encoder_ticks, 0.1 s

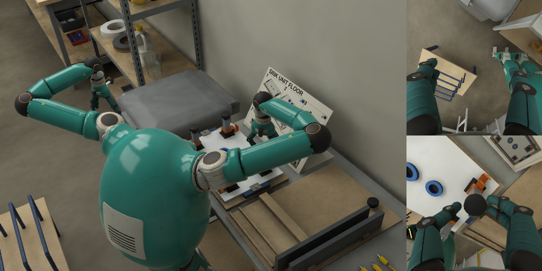R joints 105 82 -84 126 -76 81 -38, 368 -232 1012, 1 1 -100, 22 -98 -1, 46, tips 0 -32 146, 12 31 147, -12 31 147. L joints 101 135 -79 131 -66 93 -71, 221 454 1075, 0 0 -100, 0 -100 0, 126, tips 0 75 145, 12 -74 147, -12 -74 147. Torso joints 473. Base. Camera -770 -807 2158, 61 46 -64, 54 -84 -9
3237,2984,1096,3486,1188,2971,1618,46,0,-32,146,12,31,147,-12,31,147,3195,3581,1149,3544,1293,3109,1244,126,0,75,145,12,-74,147,-12,-74,147,473,0,0,2048

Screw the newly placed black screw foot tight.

3224,2984,1112,3488,1185,2978,1286,47,0,-32,146,12,31,146,-12,30,147,3195,3580,1149,3544,1293,3109,1245,126,0,75,145,12,-74,147,-12,-74,147,473,0,0,2048
